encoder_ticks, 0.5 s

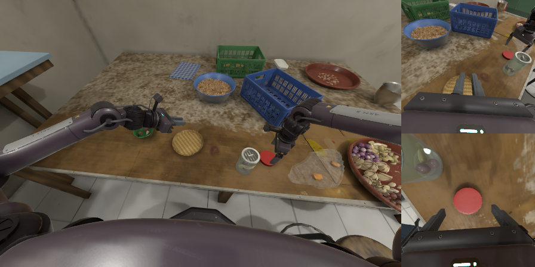R joints 101 51 -127 89 -62 7 -126, 501 -331 76, 0 0 -100, 96 -28 0, 110. L joints 51 69 -60 118 -35 -4 -105, 534 129 225, 52 -63 -57, -77 -64 0, 16. Torso joints 365. Base. Head 5 52. Camera 129 7 668, 61 5 -79, 9 -100 0
3198,2625,603,3060,1347,2129,616,110,2631,2835,1361,3385,1652,2004,850,16,365,0,0,2048,2105,2639

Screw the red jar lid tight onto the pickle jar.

3149,2605,600,3030,1388,2117,614,110,2631,2835,1361,3385,1652,2004,850,16,365,0,0,2048,2105,2639
